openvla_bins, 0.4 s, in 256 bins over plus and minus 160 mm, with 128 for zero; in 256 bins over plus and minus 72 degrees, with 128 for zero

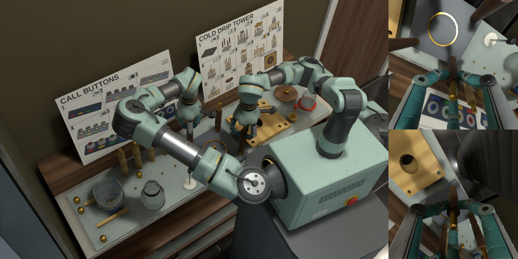R 180 11 1483, 0 61 79, -43 71 -55, 18, tips 0 -17 145, 15 8 145, -15 8 145. L -17 -9 1499, 0 61 79, 7 79 -61, 18, tips 0 17 146, 15 -8 146, -14 -8 146. Base. Camera 1345, 0 -61 -79

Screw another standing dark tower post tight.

128 128 128 128 128 128 6 128 120 134 137 132 138 119 133 139 128 128 128 128 128 128 6 128 136 134 137 123 139 119 123 139 128 128 128
